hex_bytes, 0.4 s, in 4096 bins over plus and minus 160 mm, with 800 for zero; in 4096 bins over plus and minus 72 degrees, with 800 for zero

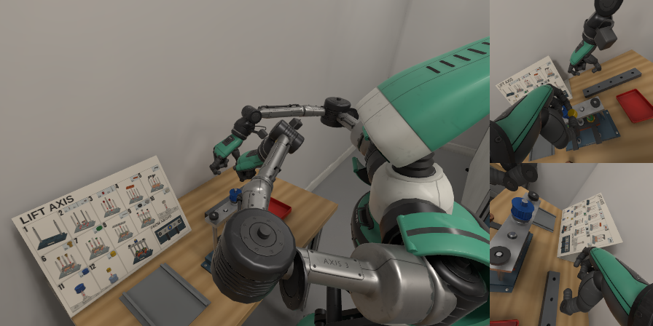R -57 534 822, 0 100 1, -87 1 -50, 31, tips 16 15 107, 16 79 108, 6 43 74, -10 40 66, -22 39 59. L 33 459 664, 9 99 14, 85 0 -52, 5, tips 18 -33 106, 18 -60 108, 6 -45 63, -10 -42 56, -22 -42 51. Base. Camera 1498, 1 51 86, 100 -1 0

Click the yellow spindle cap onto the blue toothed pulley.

800803804800800800AE580080080080080080080080080080080080080080080069E61F7B8800800800FFF800800800800800800800800800800800800800800800800800800
